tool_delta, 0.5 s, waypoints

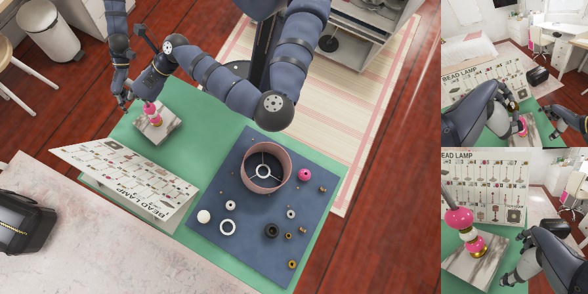R -334 1011 502, 44 82 -37, -64 0 -77, 59, tips 15 -4 125, 15 97 125, 6 43 75, -10 41 66, -22 39 59. L -255 798 436, -38 89 24, 55 0 83, 11, tips 17 -28 107, 18 -64 108, 6 -45 63, -10 -43 56, -22 -42 51. Base. Camera 1081, 0 95 30, 100 0 0

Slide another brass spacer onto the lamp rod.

R500500499500500500499t500500500i500500501m500500500r500500500l500500500 L462500577500502500489t501494497i501507497m500501501r500500500l500500500 B500500499
